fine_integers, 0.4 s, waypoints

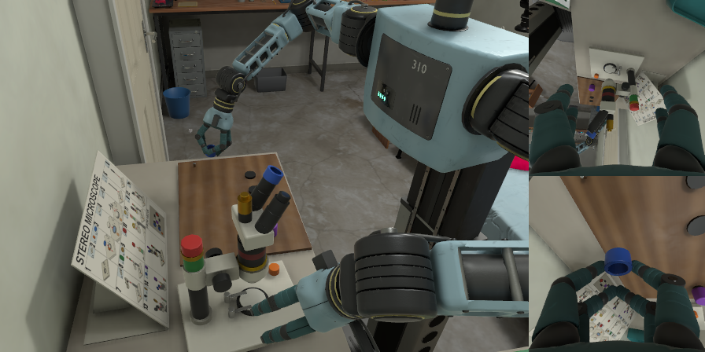R 410 -440 168, 38 8 -92, -79 55 -27, 28, tips 19 -20 130, 19 24 131, -19 4 126, -19 -5 126. L 443 273 347, 6 -54 -84, 99 11 0, 112, tips 19 66 131, 19 -66 131, -19 -66 131, -19 66 131. Base. Camera 623 567 811, -29 -75 -59, -93 36 1
40961,-43999,16786,-13187,24203,-1520,2765,1909,-2016,13006,1857,2368,13134,-1857,403,12562,-1857,-541,12575,44331,27311,34732,17713,19898,-5289,11170,1857,6610,13104,1857,-6606,13105,-1857,-6606,13105,-1857,6614,13101,0,0,0

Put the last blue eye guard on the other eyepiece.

41118,-33706,23231,-19482,21185,-2705,1270,1888,1218,11198,1857,-2641,9730,-1857,-2466,10286,-1857,2415,10295,44351,27322,34728,17703,19890,-5293,11170,1857,6610,13105,1857,-6606,13105,-1857,-6606,13105,-1857,6614,13101,-19,-15,-4
